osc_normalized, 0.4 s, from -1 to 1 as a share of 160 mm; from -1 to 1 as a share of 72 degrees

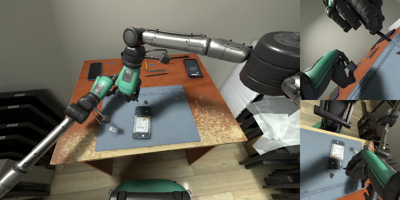R 468 59 862, 26 -8 -96, -85 45 -26, 0, tips 14 35 125, 20 49 122, 5 50 120, -9 33 67, -19 34 62. L 569 158 824, 73 -26 -63, -52 38 -76, 10, tips 18 -29 106, 17 -65 108, 6 -44 74, -10 -40 66, -22 -39 59. Base. Head 0 44. Camera 148 0 1258, 60 0 -80, 0 -100 0

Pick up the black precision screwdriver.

[0.003, -0.009, -0.015, 0.003, 0.002, 0.204, 1.00, 0.000, 0.000, 0.000, 0.000, 0.000, 0.000, 0.000, 0.000, 0.000, 0.000, 0.000, 0.000, 0.000, 0.000, 0.000, 0.000, 0.000, 0.000, 0.000, 0.000, 0.000, 0.79, 0.000, 0.000, 0.000, 0.000, 0.000, 0.000, 0.000, 0.000, 0.000, 0.000, 0.000, 0.000, 0.000, 0.000, 0.000, 0.000, 0.000, 0.000, 0.000, 0.000]
